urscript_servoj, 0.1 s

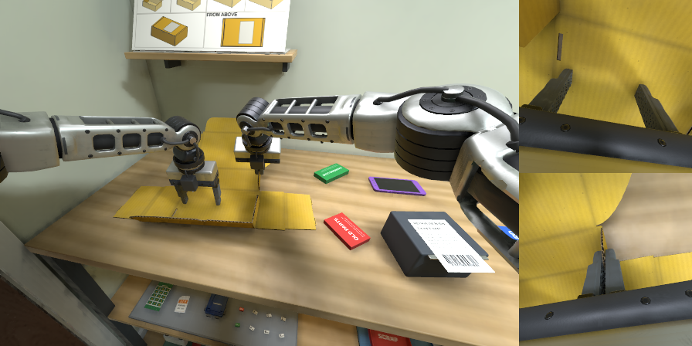R joints 100 0 -112 55 -93 65 -117, 628 -1 872, 45 -4 -89, -7 -100 0, 3. L joints 99 27 -113 73 -81 69 -140, 564 161 816, 12 -1 -99, -7 -100 0, 84. Torso joints 306. Base. Head 0 34. Camera 127 -1 1198, 83 0 -56, 0 -100 0
servoj([1.7533, -0.0028, -1.9464, 0.9659, -1.6247, 1.1373, -2.0383]) # right
rq_move(248) # right
servoj([1.7227, 0.4664, -1.9664, 1.2729, -1.4156, 1.2070, -2.4402]) # left
rq_move(61) # left
set_torso([0.306])
set_base([0.000, 0.000, 0.0000])
set_head([-0.0006, 0.5941])

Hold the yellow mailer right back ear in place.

servoj([1.7438, -0.0089, -1.8999, 0.9447, -1.5260, 1.2299, -2.1133]) # right
rq_move(245) # right
servoj([1.6962, 0.4617, -1.9804, 1.2575, -1.4306, 1.1804, -2.4263]) # left
rq_move(60) # left
set_torso([0.305])
set_base([0.000, 0.000, 0.0002])
